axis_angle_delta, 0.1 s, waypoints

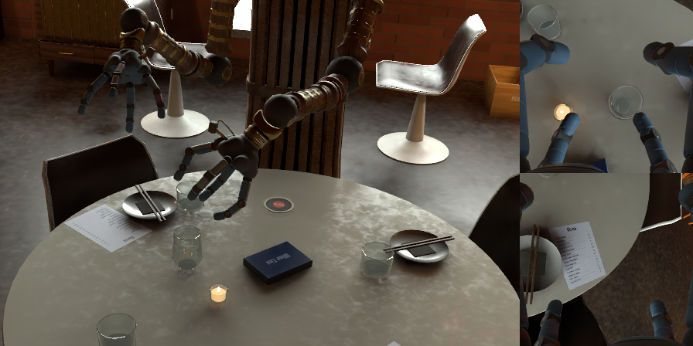R 618 -432 1049, 74 8 -67, 7 -100 -3, 195, tips 0 -110 179, 109 0 179, 0 109 179, -109 0 179. L 885 -155 971, 40 -61 -68, -33 -79 52, 116, tips 0 68 179, 67 0 179, 0 -67 179, -67 0 179. Camera 2364 154 1852, -87 -10 -48, -14 99 5

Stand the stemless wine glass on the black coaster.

right position: 0.0 0.0 -3.8; rotation: 0.25 0.38 0.89 0.6; index: 0.0 0.0 0.0
left position: 0.0 0.0 -3.8; rotation: -0.08 -0.93 0.36 0.4; gripper: 11.6; thumb: 0.0 0.0 -0.1; index: 0.0 0.0 0.0; middle: 0.0 0.0 0.0; ring: 0.0 0.0 0.0
